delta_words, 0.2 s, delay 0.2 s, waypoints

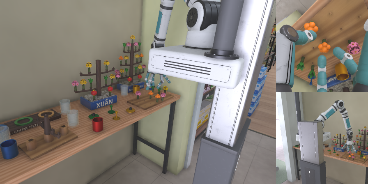R 128 370 1147, 0 100 0, -70 0 71, 43, tips 0 -30 147, 109 -35 133, 18 24 147, -17 24 146, -113 -37 129. Base. Camera 500, 2 34 94, 100 -5 0

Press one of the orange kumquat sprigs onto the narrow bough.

R right 29 down 34 tipaway 0 open 1t500500500i504499496m500500500r501499500l499500499 B500500500
